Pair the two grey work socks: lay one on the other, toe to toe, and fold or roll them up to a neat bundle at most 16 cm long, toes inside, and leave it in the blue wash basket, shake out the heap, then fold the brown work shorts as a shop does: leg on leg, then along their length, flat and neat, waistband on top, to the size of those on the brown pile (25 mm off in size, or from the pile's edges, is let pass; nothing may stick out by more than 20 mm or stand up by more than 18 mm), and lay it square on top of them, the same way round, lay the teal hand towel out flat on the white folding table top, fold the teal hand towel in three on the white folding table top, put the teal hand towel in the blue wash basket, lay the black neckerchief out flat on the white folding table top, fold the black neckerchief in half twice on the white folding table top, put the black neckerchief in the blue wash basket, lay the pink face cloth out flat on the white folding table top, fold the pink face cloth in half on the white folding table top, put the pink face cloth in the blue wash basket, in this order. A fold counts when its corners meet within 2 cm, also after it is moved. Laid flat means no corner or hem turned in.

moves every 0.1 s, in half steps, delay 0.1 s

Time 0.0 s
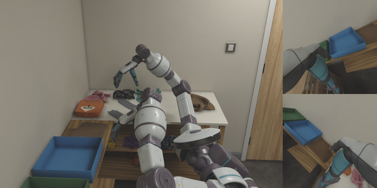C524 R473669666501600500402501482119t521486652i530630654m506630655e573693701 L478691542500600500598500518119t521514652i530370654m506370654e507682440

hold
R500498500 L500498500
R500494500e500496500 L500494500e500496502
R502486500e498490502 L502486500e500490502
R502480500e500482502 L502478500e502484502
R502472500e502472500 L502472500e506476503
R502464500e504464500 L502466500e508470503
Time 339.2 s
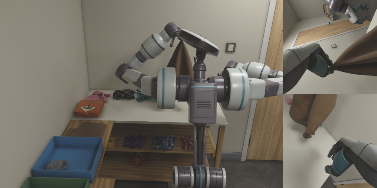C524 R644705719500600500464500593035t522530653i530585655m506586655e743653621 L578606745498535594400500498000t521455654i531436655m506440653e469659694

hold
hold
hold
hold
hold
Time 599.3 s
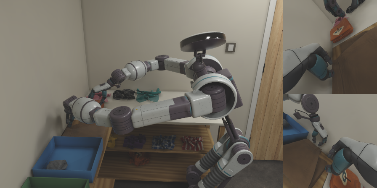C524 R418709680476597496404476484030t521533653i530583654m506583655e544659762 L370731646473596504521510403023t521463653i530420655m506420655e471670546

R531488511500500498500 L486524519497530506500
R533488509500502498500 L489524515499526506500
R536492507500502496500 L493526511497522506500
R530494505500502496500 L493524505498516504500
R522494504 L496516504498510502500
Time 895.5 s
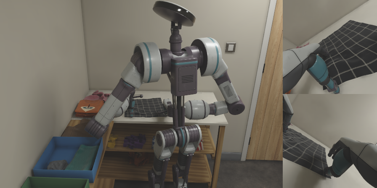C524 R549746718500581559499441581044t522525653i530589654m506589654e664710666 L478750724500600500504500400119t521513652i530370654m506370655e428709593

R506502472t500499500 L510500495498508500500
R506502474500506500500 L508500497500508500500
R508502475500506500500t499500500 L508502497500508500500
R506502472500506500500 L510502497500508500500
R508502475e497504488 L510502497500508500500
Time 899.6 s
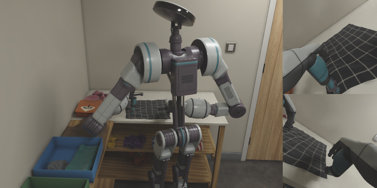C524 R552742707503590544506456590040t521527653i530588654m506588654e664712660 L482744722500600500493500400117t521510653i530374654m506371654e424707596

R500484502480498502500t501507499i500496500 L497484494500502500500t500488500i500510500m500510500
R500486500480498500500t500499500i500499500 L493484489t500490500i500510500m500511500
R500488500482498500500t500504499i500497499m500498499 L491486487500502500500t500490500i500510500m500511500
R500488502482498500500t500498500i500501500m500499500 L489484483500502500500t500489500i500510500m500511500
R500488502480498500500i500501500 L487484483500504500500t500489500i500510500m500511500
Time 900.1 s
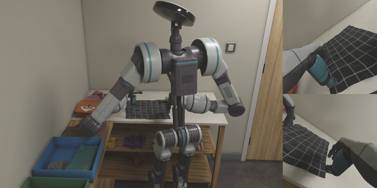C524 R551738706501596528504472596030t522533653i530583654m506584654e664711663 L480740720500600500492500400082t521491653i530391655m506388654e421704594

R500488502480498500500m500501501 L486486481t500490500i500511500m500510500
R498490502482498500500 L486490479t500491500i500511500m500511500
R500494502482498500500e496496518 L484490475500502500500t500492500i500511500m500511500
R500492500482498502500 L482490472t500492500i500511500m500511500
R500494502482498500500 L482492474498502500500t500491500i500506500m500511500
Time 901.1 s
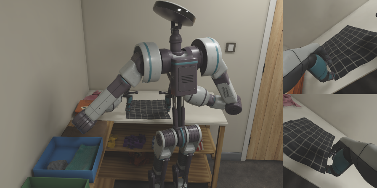C524 R551735705499600500501500600033t522531653i530585654m506585655e662710668 L473735709500600500488500401034t521469653i529416654m506414654e412693584

R500500500 L500500500t500496499i500502500m500502500
Lt499504501i500496501m500500501
hold
Lt500503501
hold
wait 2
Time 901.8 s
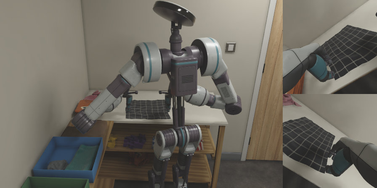C524 R551735705500600499501501600033t522531653i530585654m506585655e662711668 L473735709500600500488500401033t521469653i530415655m506415655e412693584

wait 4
R500506502500498500500 L500504500
R498510502 L500510500500498500500
R498518504500496500500 L500516500500496500500
R495524506500494500500 L498522500500494500500
R495530506502492500500 L498528500500494500500
R496532504502492500500 L500532500502492500500
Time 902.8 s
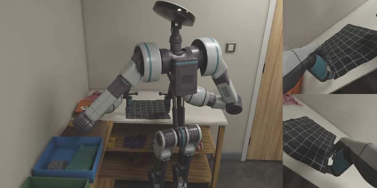C524 R550739706500600499498501600033t522531653i530585654m506585655e664710668 L473739709500600500492500400033t521469653i530415655m506415655e415695582

R498534502500494500500e514490503 L502532500502492500500
R500534502500494500500 L500532500500494500500
R500532502 L498530500
R500528500 L500528500
R500520500 L500522500
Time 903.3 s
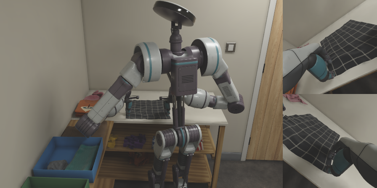C524 R550748707500600500493500600033t522531653i530585654m506585655e666708667 L473747709500600500496500400033t521469653i530415655m506415655e419698580

R500514500 L500514500
R500508500 L500506500
hold
hold
hold
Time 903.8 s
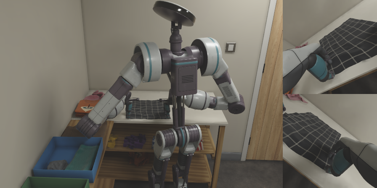C524 R550751707500600500493500600033t522531653i530585654m506585655e666708667 L473750709500600500496500400033t521469653i530415655m506415655e420699580

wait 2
R500502500 L500502500
R500504500 L500506500
R500506500 L500508500
R500506500 L500506500
R500508500i500501500m500499499 L500506500
Rt500503500i500498500m500498499 L500506500
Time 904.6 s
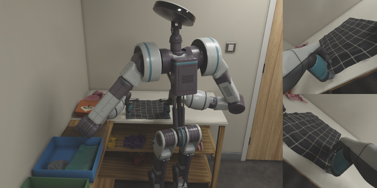C524 R550751707500600500493500600033t521531653i530585654m506585655e666708667 L473751709500600500496500400033t521469653i530415655m506415655e420699580

R500506500t501507499i500496499m500497499 L500508500
Rt501511498i500493499m500496499 Lm500499500
Rt501509498i500495499
Rt500504500i500498500m500498500
Rt500498501i500500501
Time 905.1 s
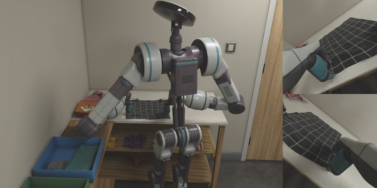C524 R550751707500600500493500600019t522541651i530579653m506580653e666708666 L473751709500600500496500400033t521469653i530416655m506415654e420699580

Ri500501501
R500500500t499496502i500502501m500500501
R500496502
R500492502m500499501
R500486502i500499500m500498500
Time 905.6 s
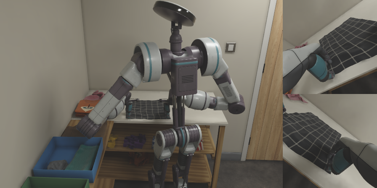C524 R550751707500600500493500600023t521537653i530581654m506580654e666708667 L473751710500600500496500400033t521469653i530416654m506415654e420699580

R500484502t500496500i500503500m500504500
Rt500495500i500504500m500506500 Li501499500m499499500
Rt500495500
hold
L500500500
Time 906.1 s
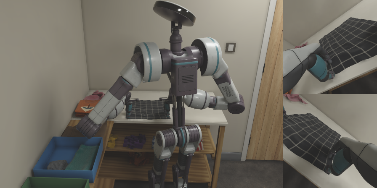C524 R550749707500600500493500600033t521531653i530584654m506585655e666708667 L473751709500600500496500400033t521469653i530415654m505415654e420699580

Lt500501500
Lm501500501
Lt500501500i499500500m501500500
Lt500499500
Lt500499500
Rt500499500i500502500m500501500
hold
Rm500501500
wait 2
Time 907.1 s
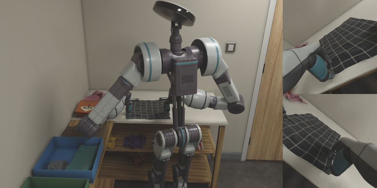C524 R550749707500600500493500600035t521530653i530586654m506586655e666708667 L473751710500600500496500400034t521469653i530415654m506415654e420699580

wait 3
R500504500
R500510500
R500512500
R498510500
R498506500
hold
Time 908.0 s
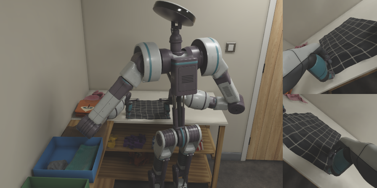C524 R550751707500600500493500600035t521530653i530586654m506586655e666708666 L473751709500600500496500400034t521469653i530415654m506415654e420699580

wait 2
R500502498 L500502500
R500504498 L500504500
R500506500 L500506500
Li500501500
R500506500t501499500
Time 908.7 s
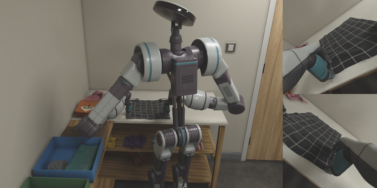C524 R550751707500600500493500600035t521531653i530586654m506586655e666708666 L473751710500600500496500400033t521469653i530415654m506415654e420699580

hold
Rt501498500
hold
Lm500501501
Rt501502500i500497500m500496500 Lt500496500i500503500m500503500
Rt500503500i500496500m500495500 Lt500495500i500504500m500505500
Ri500496500m500495500 Li500505500m500505500
Rt500504500i500496500m500495500 Lt500494500i500505500m500505500
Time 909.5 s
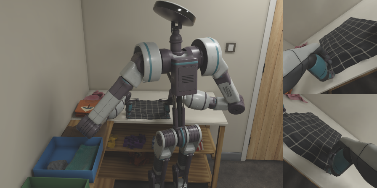C524 R550751707500600500493500600030t521532653i530583654m506582654e666709666 L473751709500600500496500400028t521467654i530419655m506420654e420699580

Ri500496500m500495500 Lt500494500i500505500m500505500
Rt501504500i500495500m500495500 Lt500493499i500505500m500505500
Rt501504500i500495500m500495500 Lt500492499i500505500m500505500
Rt501504500i500495500m500495500 L498504504t501492499i500505500m500505500
Rt500505500i500495500m500495500 Lt501493500i500505500m500505500
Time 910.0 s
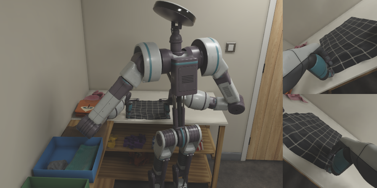C524 R550751707500600500493500600020t521534653i530576655m506574655e666709666 L473751709501600500496500400013t521460653i530426655m506427654e420699580

Ri500495500m500495500 Lt500495500i500506500m500505500
R502506502t500506500i500495500m500495500 L500506500t500495500i500506500m500505500
Rt501506500i500495500m500494500 Lt500494500i500506500m500505500
Rt501506500i500495500m500494500 Lt500493500i500506500m500505500
Rt500507500i500494500m500494500 Lt500492499i500506499m500505500
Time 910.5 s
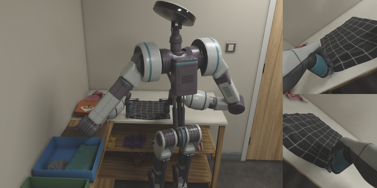C524 R550751707500600499493501600008t521539654i530569655m506566655e666708666 L473751709500600500496500400000t521456654i530434655m506435655e420699580

R500506504t500507500i500494500m500495500 Lt500491499i500505499m500505500
Rt500508499i500494499 L498506502t500491499
Rt500509499i500495499 Lt501482494i500511496m500505497
R502506504t501508499 Lt503469488i499520492m501510494
Rt502516495i499491497m501495497 Lt504460482i498526488m501513492
